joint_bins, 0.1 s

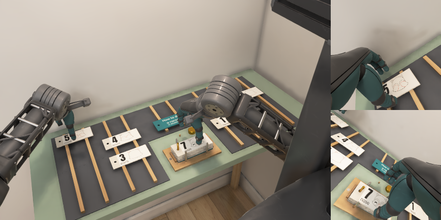R joints 35 12 -42 114 10 -100 39, 514 -24 911, 3 -1 -100, 99 13 2, 69, tips 15 5 124, 24 88 125, 6 88 125, -10 40 66. L joints 68 46 -71 77 50 -59 43, 704 320 872, 2 0 -100, -99 -12 -2, 61, tips 15 -9 124, 24 -84 126, 6 -85 125, -10 -40 66. Torso joints 365. Base. Camera -22 193 1469, 75 -20 -63, -31 -95 -6

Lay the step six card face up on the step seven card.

128 129 129 127 129 129 127 182 128 129 128 128 128 128 128 127 128 128 128 128 128 128 128 128 128 128 128 164 128 128 128 128 128 128 128 128 128 128 128 128 128 128 128 128
